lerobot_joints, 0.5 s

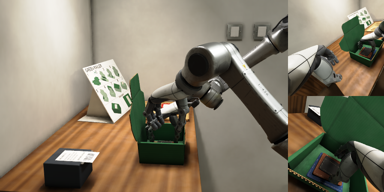R joints 47 23 -70 104 13 -88 83, 606 15 49, 3 0 -100, 100 1 3, 70, tips 11 7 134, 25 93 135, 6 93 135, -11 94 131. L joints 19 36 6 124 61 -92 13, 574 304 202, -3 -27 -96, -91 41 -9, 40, tips 14 -22 134, 25 -79 135, 7 -79 135, -11 -79 131. Torso joints 779. Base. Camera 538 1118 463, 12 -97 -22, -99 -13 -1
{"right_j1.pos": 47.2, "right_j2.pos": 23.2, "right_j3.pos": -70.3, "right_j4.pos": 104.0, "right_j5.pos": 12.9, "right_j6.pos": -87.6, "right_j7.pos": 82.8, "right_grip.pos": 68, "right_thumb_x.pos": 11.5, "right_thumb_y.pos": 7.2, "right_thumb_z.pos": 134.1, "right_index_x.pos": 24.9, "right_index_y.pos": 93.5, "right_index_z.pos": 135.4, "right_middle_x.pos": 6.5, "right_middle_y.pos": 93.4, "right_middle_z.pos": 135.4, "right_ring_x.pos": -11.2, "right_ring_y.pos": 93.9, "right_ring_z.pos": 131.3, "left_j1.pos": 18.6, "left_j2.pos": 36.3, "left_j3.pos": 5.6, "left_j4.pos": 123.9, "left_j5.pos": 60.6, "left_j6.pos": -92.3, "left_j7.pos": 12.8, "left_grip.pos": 39, "left_thumb_x.pos": 13.9, "left_thumb_y.pos": -22.3, "left_thumb_z.pos": 134.4, "left_index_x.pos": 24.8, "left_index_y.pos": -78.7, "left_index_z.pos": 135.2, "left_middle_x.pos": 6.7, "left_middle_y.pos": -78.9, "left_middle_z.pos": 135.2, "left_ring_x.pos": -11.1, "left_ring_y.pos": -79.5, "left_ring_z.pos": 131.1, "t1.pos": 779.1, "forward.pos": 0.0, "left.pos": 0.0, "turn_left.pos": 0.0}

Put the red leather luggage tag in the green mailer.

{"right_j1.pos": 47.9, "right_j2.pos": 34.0, "right_j3.pos": -62.4, "right_j4.pos": 120.2, "right_j5.pos": 20.5, "right_j6.pos": -95.7, "right_j7.pos": 79.7, "right_grip.pos": 67, "right_thumb_x.pos": 11.2, "right_thumb_y.pos": 7.6, "right_thumb_z.pos": 134.1, "right_index_x.pos": 24.9, "right_index_y.pos": 93.7, "right_index_z.pos": 135.4, "right_middle_x.pos": 6.4, "right_middle_y.pos": 93.6, "right_middle_z.pos": 135.5, "right_ring_x.pos": -11.1, "right_ring_y.pos": 94.7, "right_ring_z.pos": 131.2, "left_j1.pos": 18.7, "left_j2.pos": 36.3, "left_j3.pos": 5.5, "left_j4.pos": 124.0, "left_j5.pos": 60.6, "left_j6.pos": -92.4, "left_j7.pos": 13.0, "left_grip.pos": 39, "left_thumb_x.pos": 13.8, "left_thumb_y.pos": -21.7, "left_thumb_z.pos": 134.4, "left_index_x.pos": 24.9, "left_index_y.pos": -79.1, "left_index_z.pos": 135.1, "left_middle_x.pos": 6.7, "left_middle_y.pos": -78.9, "left_middle_z.pos": 135.2, "left_ring_x.pos": -11.3, "left_ring_y.pos": -78.9, "left_ring_z.pos": 131.1, "t1.pos": 778.3, "forward.pos": 0.0, "left.pos": 0.1, "turn_left.pos": 0.0}
